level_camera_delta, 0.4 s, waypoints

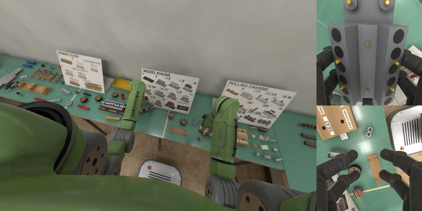R 278 655 239, 0 100 0, -51 0 -86, 32, tips 18 -24 146, 18 24 147, -18 23 147, -18 -23 147. L -120 765 438, 0 100 0, -37 0 93, 52, tips 18 33 145, 18 -35 146, -18 -34 146, -18 32 145. Base. Camera 846, 0 85 52, 100 0 0

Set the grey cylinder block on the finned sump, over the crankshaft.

R500500500500500500501t500500500i500500500m500500500r500500500 L458472519500428501485t500487498i500528492m500529491r500475493 B500500500
